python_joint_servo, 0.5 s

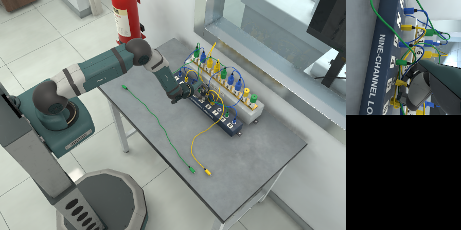R joints 12 77 85 -44 -59, 720 -165 870, 44 -62 -65, 85 51 9, 1, tips 15 35 106, 18 57 108, 7 45 63. Torso joints 805. Base. Camera -70 -766 2125, 38 42 -82, 73 -68 -1
arm.servo_j([0.214, 1.336, 1.479, -0.761, -1.028])
arm.gripper.move(0.001)
arm.move_thumb(0.015, 0.035, 0.106)
arm.move_index(0.018, 0.057, 0.108)
arm.move_middle(0.007, 0.045, 0.063)
torso.move(0.805)
base.move(0.000, 0.000, 0.000)

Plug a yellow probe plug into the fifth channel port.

arm.servo_j([0.209, 1.347, 1.480, -0.761, -1.023])
arm.gripper.move(0.000)
arm.move_thumb(0.019, 0.049, 0.099)
arm.move_index(0.021, 0.044, 0.101)
arm.move_middle(0.007, 0.045, 0.062)
